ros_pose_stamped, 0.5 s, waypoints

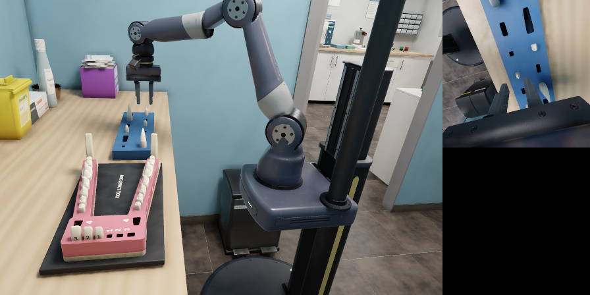R 487 -261 133, -1 0 -100, 100 -2 -1, 31. Base. Camera 457 803 453, -22 -88 -42, -98 20 8
pose: {position: {x: 0.4865, y: -0.2612, z: 0.1329}, orientation: {x: -0.713, y: -0.701, z: 0.002, w: 0.003}}
gripper: {position: 0.0306}
base: {forward: 0.0000, left: 0.0000, turn_left: 0.000}

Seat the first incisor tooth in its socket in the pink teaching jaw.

pose: {position: {x: 0.4864, y: -0.2746, z: 0.1147}, orientation: {x: -0.713, y: -0.701, z: 0.002, w: 0.000}}
base: {forward: -0.0001, left: 0.0001, turn_left: 0.000}
